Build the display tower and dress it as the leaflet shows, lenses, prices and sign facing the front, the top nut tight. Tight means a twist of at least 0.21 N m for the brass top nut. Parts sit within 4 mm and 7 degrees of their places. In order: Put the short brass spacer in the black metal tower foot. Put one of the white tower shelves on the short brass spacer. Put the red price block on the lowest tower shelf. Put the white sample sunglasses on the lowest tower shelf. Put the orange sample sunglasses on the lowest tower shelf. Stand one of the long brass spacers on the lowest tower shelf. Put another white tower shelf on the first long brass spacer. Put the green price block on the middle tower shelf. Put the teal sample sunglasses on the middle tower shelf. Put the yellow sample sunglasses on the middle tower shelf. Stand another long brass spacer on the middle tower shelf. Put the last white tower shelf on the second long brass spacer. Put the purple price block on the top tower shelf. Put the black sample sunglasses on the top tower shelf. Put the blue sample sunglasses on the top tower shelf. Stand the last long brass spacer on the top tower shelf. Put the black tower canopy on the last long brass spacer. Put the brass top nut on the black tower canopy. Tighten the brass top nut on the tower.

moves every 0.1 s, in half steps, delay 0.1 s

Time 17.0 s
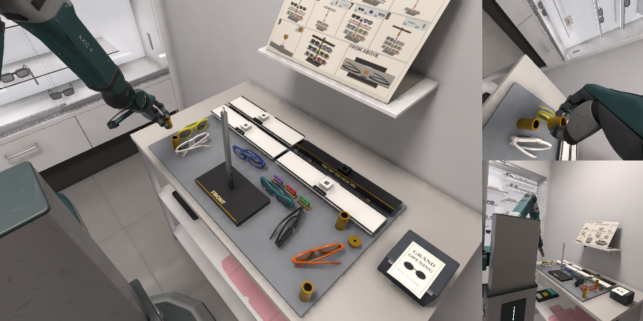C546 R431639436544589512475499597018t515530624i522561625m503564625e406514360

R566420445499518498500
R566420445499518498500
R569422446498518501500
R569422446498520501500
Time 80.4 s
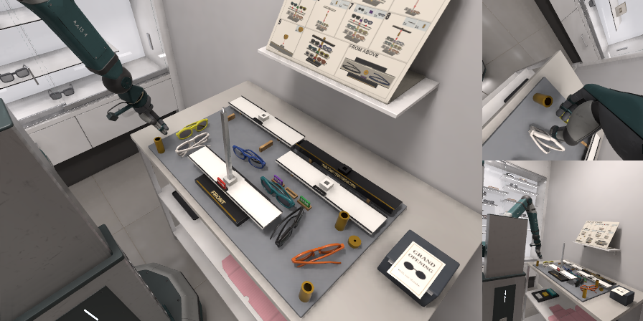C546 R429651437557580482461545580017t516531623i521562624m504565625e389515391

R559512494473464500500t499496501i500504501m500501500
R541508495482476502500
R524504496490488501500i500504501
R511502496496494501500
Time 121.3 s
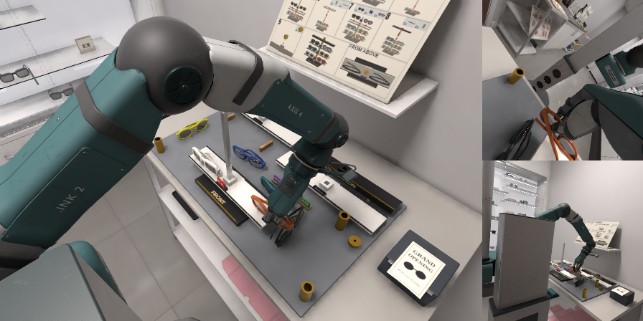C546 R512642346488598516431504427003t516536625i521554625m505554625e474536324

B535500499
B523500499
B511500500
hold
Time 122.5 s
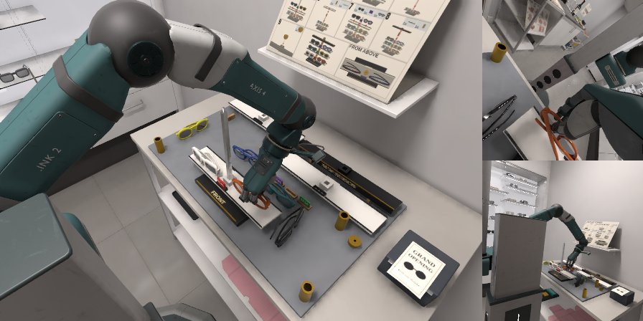C546 R501642358488598516431504427003t516536625i521554625m505554625e463536336

R498530507494498513500
R499532504
R500522500499500503500
R499516498
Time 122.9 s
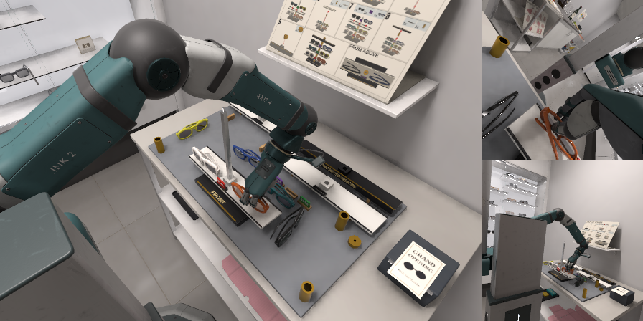C546 R501648359483598513432498427003t516536625i521554625m505554625e466542339

R500516500
R501514502
R500512500
R499508498
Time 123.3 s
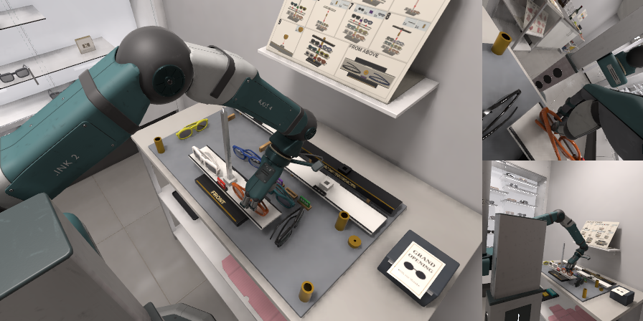C546 R501651359482598513432497427003t516536625i521554625m505554625e467545339

R500506500t500507498i499494498
hold
R498502501
hold
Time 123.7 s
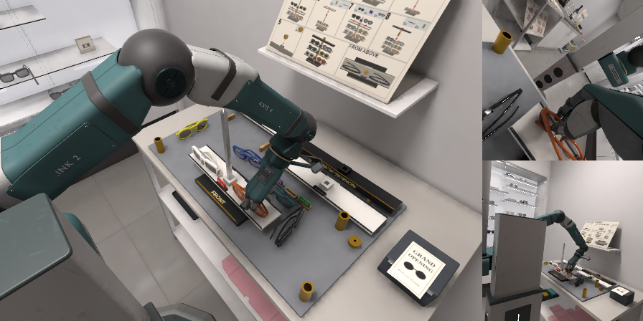C546 R501652359482598513432497427003t516536625i521554625m505554625e468545340

hold
R500500500
R499500498
hold
R497500499
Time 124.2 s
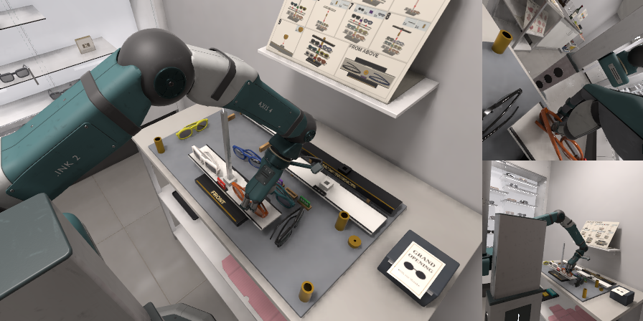C546 R501652359482598513432498427003t515536625i521554625m505554625e468545339

hold
hold
hold
Rt500504499i500497499m500499500
Rt501500500i500499500m500499500
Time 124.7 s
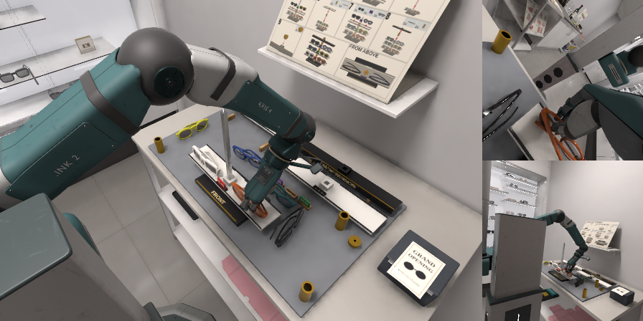C546 R501652359483598513432498427003t515536625i521554625m505554625e468545339

Rt500498500i500502500m500502500
Rt500496500i500504500m500504500
R500500500t500496500i500504500m500505500
hold
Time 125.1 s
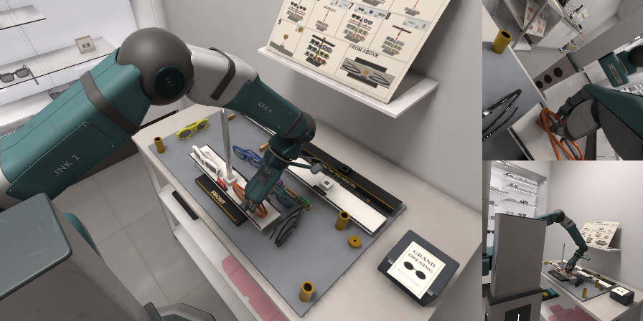C546 R500652359483598513432498427008t515533625i521557626m505556625e467545339

Ri500502500
hold
R500494500
R497486499
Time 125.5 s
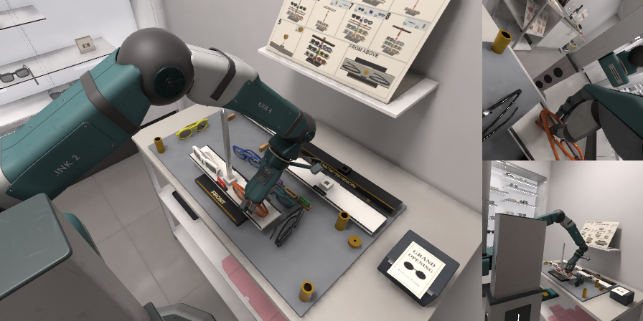C546 R501652359482598513432498427013t516531625i521559626m504559625e468545339

R497474497i500501500m500501500
R497464499t500502500
R502458499504496501500t500491500i500512500m500512500
R508456499513490500500t500485500i500517500m500515500
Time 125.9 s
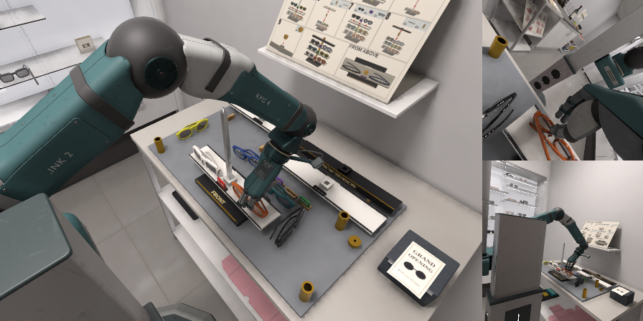C546 R500646359483598513432498426014t516531625i521560626m504560625e466541338

R517460501523480499500i500515500m500515500
R524472503533468498500m500509500
R528486503539460496500
R533496504540454493500
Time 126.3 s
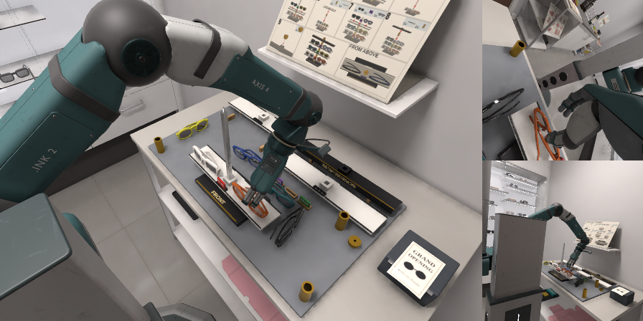C546 R504639359480594529447514416045t515517625i521577626m504576625e463535335

R535502504539450492500
R535506504539448490500
R536506507536444486500
R535508510534442483500
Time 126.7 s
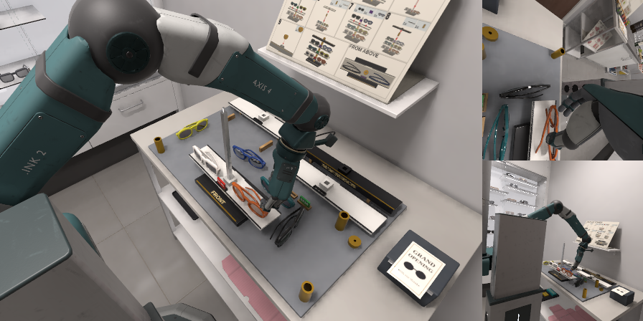C546 R511639361471584546483542411046t516516625i521577626m504577625e463531330

R535510510532438481500
R537510509527436481500
R537510511524432477500
R537510511521430474500
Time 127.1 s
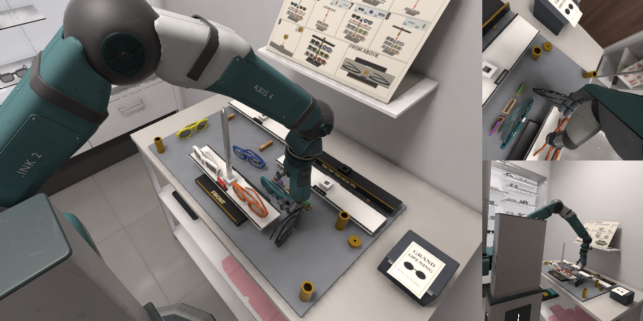C546 R519641363459578547529560426046t516516625i521577626m504577625e463530328

R537510511519428473500
R536510514514428470500
R537510516509426470500
R536510514506426467500
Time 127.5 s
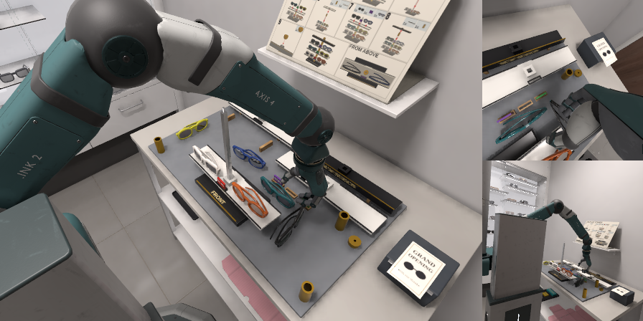C546 R527643365453582533573557462046t516516625i521577626m504577625e464530327

R537510511501426464500
R536510507498426463500
R534510508494428462500
R533510506489430459500
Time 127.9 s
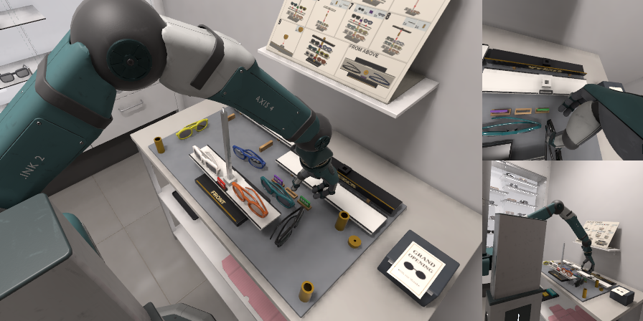C546 R536646366465593508593534510046t516516625i521577626m504577625e464531327

R535510504487430458500
R534512502481432456500
R534514500479434454500
R536514495476438451500
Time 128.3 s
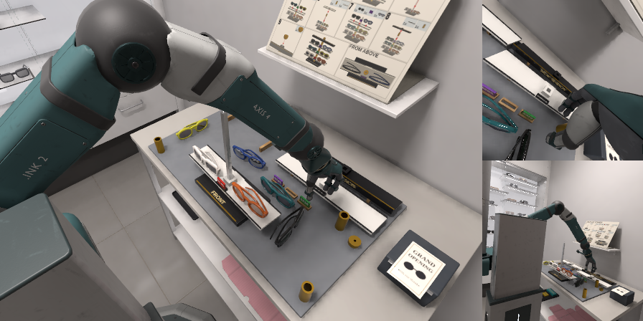C546 R544648366498599486583510555046t516516625i521577626m504577625e465532328

R539516485474446452500
R543516471473456456500
R540512466476468464500
R529508467483480474500
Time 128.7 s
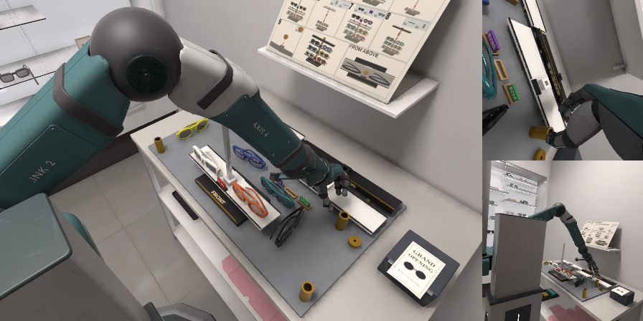C546 R555651361537589473559500581046t516516625i521577626m504577625e467535327

R520504477489490485500
R510502486496496493500
hold
hold
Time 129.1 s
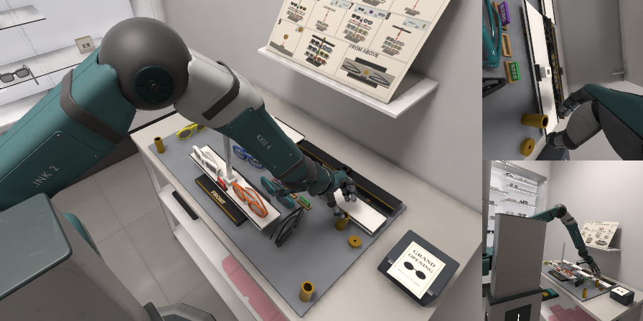C546 R559652357548583470553500585046t516516625i521577626m504577625e470537326

R499500498500500500500
hold
R500500500
R500508500
R500522500
R502534499
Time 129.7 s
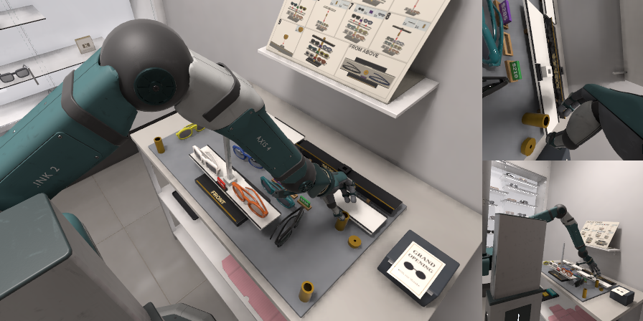C546 R559653357548583470553500585046t516516625i521577626m504577625e470538326

R502540499
R500540500t500505500i500497500m500499500
R498532501t500511498i500493499m500497499
R498520501t500505499i500497499m500498499
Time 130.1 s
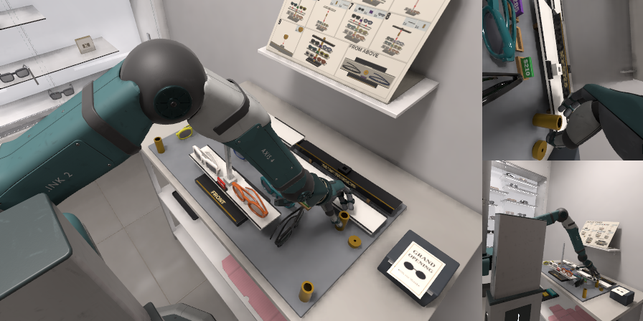C546 R559661356548583470553500585043t516518625i521576626m504577625e473544327

Rt499499500m500497500
hold
Rt500502501i500497501m500496501
Rt500504500m500496500
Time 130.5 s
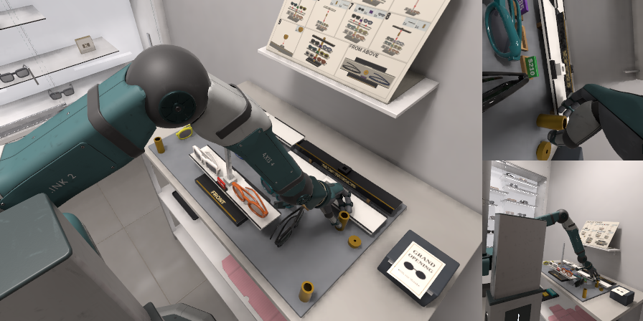C546 R559663356548583470553500585038t515520624i521573625m504574625e474545327

Rt500505500i500496500m500495500
Rt500505500i500494500m500495500
Rt500505500i500494500m500495500
Rt500505500m500495500
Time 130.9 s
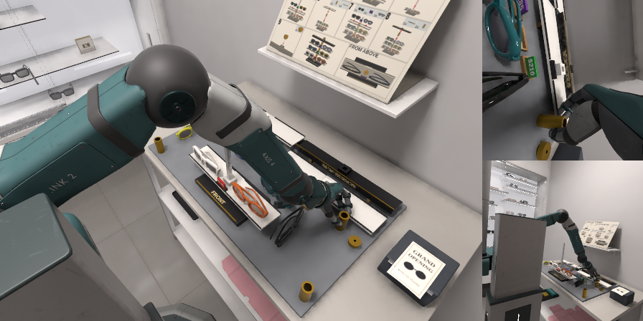C546 R559663356548583470553500585026t515526625i521567625m505568625e474545327

Rt499500500i500494500m500495500
Ri500499500m500495500
Rt500508498i500495498m500499499
Rt502517495i500492497m500498498
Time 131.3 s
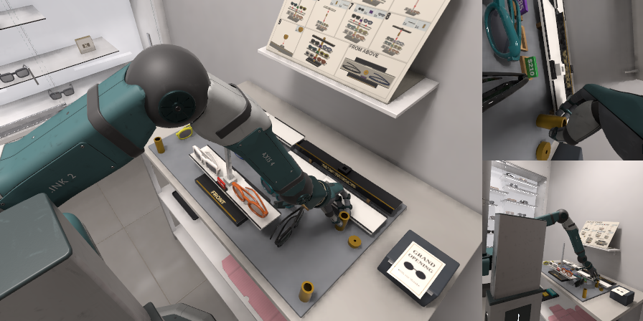C546 R559663357548583470553500585023t515526625i521564626m504563626e474545327

Rt502523493i500488496m500496498
Rt502520494i499487496m500494498
Rt501516496i499489497
Rt501512497i499491498m500495498
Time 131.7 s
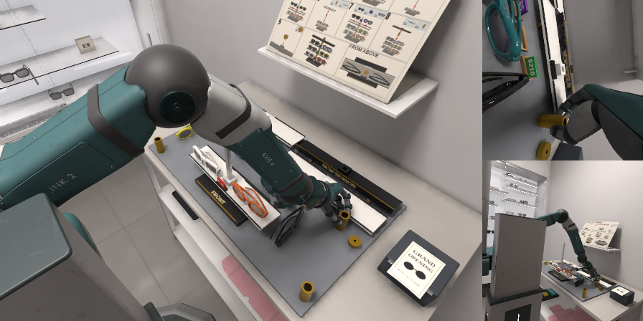C546 R559663357548583470553500585020t515530624i521564625m504565625e474545327

Ri499491497
R500496500t501514496
R500480500
R497460503
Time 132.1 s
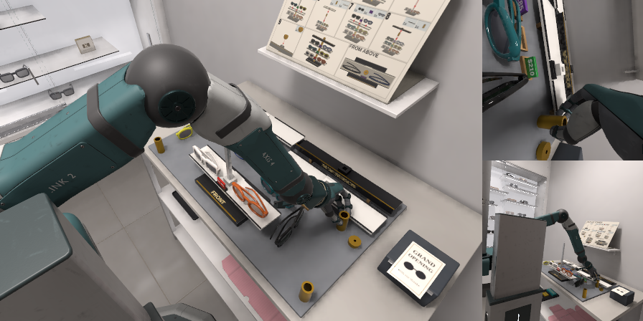C546 R559662357548583470553500585020t515529624i521563625m504564625e474545327

R483438512500496500500
R466422524497492499500
R447414532497490499500t502517495i500490497m500494498
R436410535500488500500t502518494i499488496
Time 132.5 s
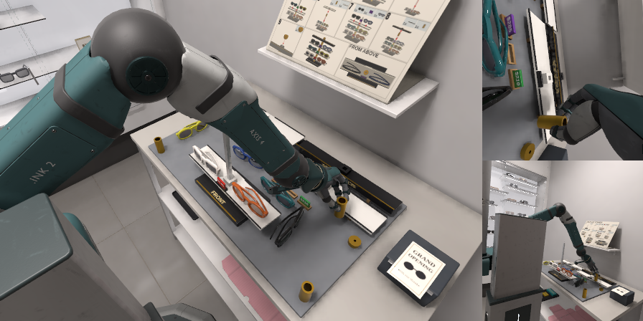C546 R554648360550582472549500587020t515529624i521563625m504564625e468536327

R428410532500488500500t502519494m501493497
R423410529500488500500
R423410529501488502500
R423410529501488502500
